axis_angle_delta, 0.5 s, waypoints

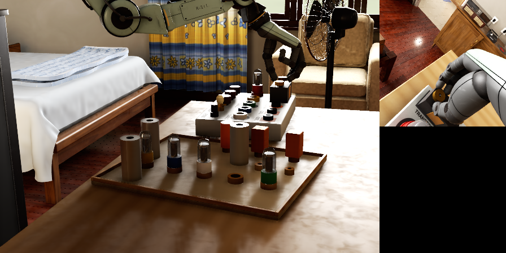R 681 355 113, 0 -1 -100, 96 29 0, 26, tips 18 33 148, 30 79 149, 8 78 149, -13 51 68. Camera 911 -1251 433, -29 91 -28, 95 30 -2

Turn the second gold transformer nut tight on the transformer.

position: 0.1 0.0 0.0; rotation: 0.02 0.00 1.00 35.2; gripper: 2.9; thumb: 0.0 -0.1 0.0; index: 0.0 0.1 0.1; middle: 0.1 0.3 0.1; ring: 0.0 -0.3 1.1
